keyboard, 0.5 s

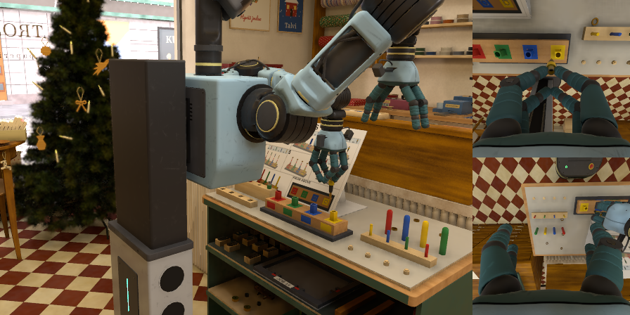R 369 126 952, 0 100 0, -61 0 79, 112, tips 19 -66 131, 19 66 131, -19 66 131, -19 -66 131. L 255 307 1088, -1 100 0, 61 1 -79, 6, tips 19 11 130, 19 -12 131, -19 -7 129, -19 6 129. Base. Camera 481, 0 23 97, 100 -1 0

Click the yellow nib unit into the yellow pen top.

L> d2 f9 s5 x6
